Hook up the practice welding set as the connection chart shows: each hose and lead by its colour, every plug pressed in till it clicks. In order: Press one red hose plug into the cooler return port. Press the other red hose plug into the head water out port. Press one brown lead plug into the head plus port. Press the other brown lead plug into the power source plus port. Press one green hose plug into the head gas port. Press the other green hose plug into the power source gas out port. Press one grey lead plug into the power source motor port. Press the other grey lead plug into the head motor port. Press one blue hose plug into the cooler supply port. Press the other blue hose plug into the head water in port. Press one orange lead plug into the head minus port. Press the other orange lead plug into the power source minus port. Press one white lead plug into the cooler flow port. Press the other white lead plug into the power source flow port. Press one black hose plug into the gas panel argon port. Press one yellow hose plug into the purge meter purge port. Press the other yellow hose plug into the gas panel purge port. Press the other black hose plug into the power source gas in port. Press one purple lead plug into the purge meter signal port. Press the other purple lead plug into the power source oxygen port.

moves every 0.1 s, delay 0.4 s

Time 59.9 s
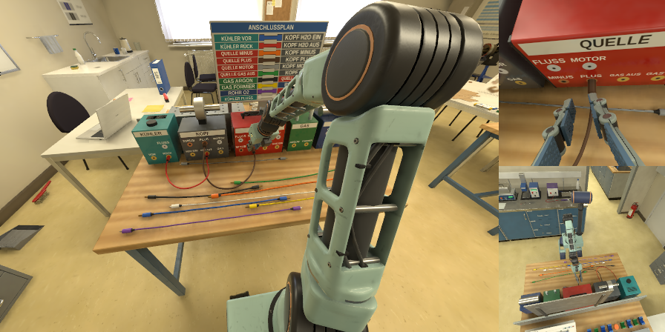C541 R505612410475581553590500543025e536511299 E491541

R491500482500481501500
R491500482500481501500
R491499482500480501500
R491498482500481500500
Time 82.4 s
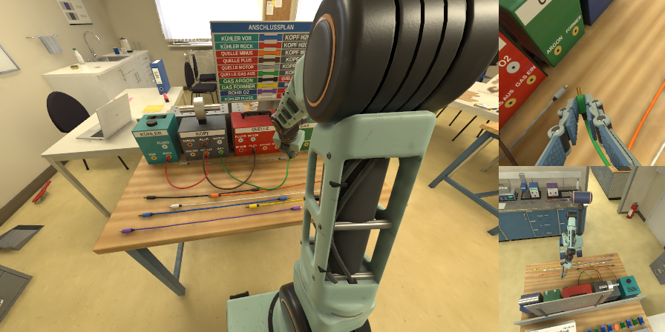C541 R546613399527582550588500453014e527508290 E491541

R473505506499482500500
R477510508499482501500
R481515511499482500500
R486518516499483500500
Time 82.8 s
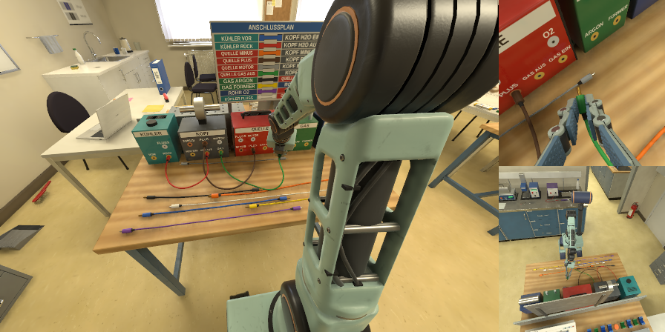C541 R535614401514583554597500475014e529507289 E491541

R491522521499486500500
R495518523500491501500
R497509521e511510520
R498502514501499500500e505506512
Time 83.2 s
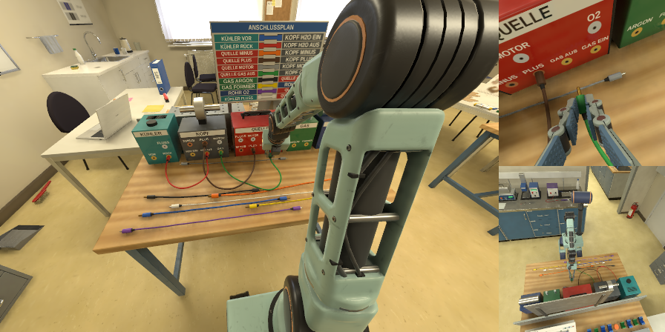C541 R524619405498584554600500505014e532509294 E491541

R500500506
hold
hold
hold
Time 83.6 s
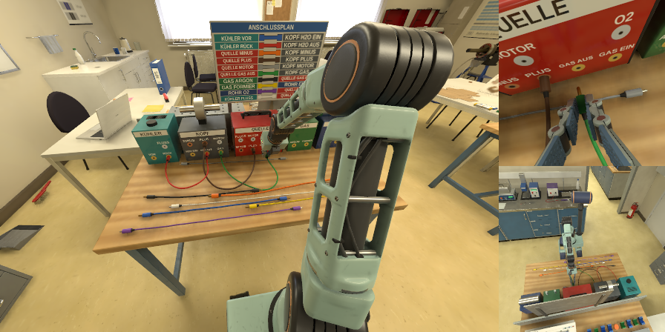C541 R522625414491584553599501516014e538514305 E491541

hold
hold
hold
hold
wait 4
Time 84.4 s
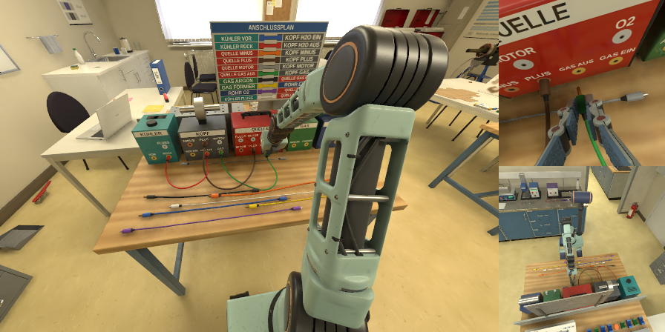C541 R522625415491584554599500516014e539515306 E491541

hold
R501500503
R503500505
R504500507
R502499509
R500499510500500499500
R499500510
R498500510
R499500510
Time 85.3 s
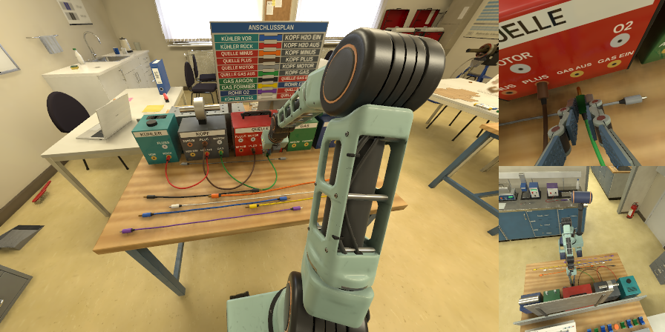C541 R523625417491584553599500516014e539515307 E491541

R499500510
R499499510
R498499511
R498500513
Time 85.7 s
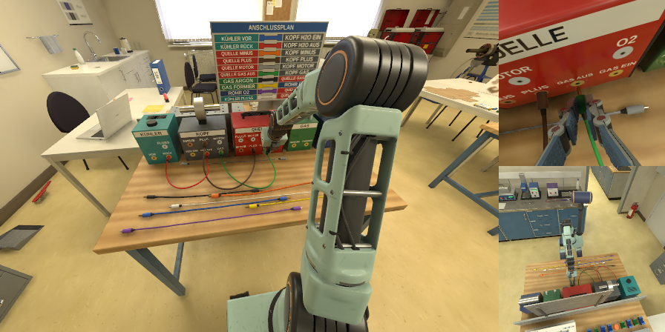C541 R523625421492584553599499516014e539517310 E491541

R498499513
R497499515
R498499515
R498499511
